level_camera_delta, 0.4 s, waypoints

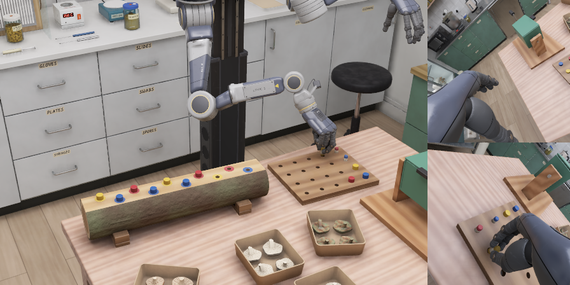R 347 1008 1678, 0 100 0, 78 0 -62, 4, tips 15 37 124, 24 55 126, 6 57 125, -10 40 61, -21 39 55. L 583 679 1830, 0 100 0, -47 0 88, 96, tips 15 12 123, 21 -106 124, 4 -106 125, -13 -107 122, -28 -104 102. Base. Camera 1915, 0 51 86, 100 1 0

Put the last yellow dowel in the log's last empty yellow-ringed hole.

R482427487500502500496t501507498i499496499m500497499r500501498l500500498 L500500500 B500500500
